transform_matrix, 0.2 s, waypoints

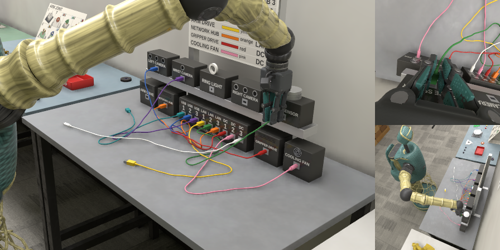R 789 -492 193, 2 0 -100, 11 99 0, 15. Camera -378 -1266 751, 66 64 -39, 70 -71 1
matrix: -0.994 0.107 0.017 0.789 0.107 0.994 -0.002 -0.492 -0.017 0.000 -1.000 0.193; gripper: 0.015

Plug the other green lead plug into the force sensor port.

matrix: -0.994 0.105 0.024 0.799 0.105 0.994 -0.002 -0.493 -0.024 0.000 -1.000 0.193; gripper: 0.000
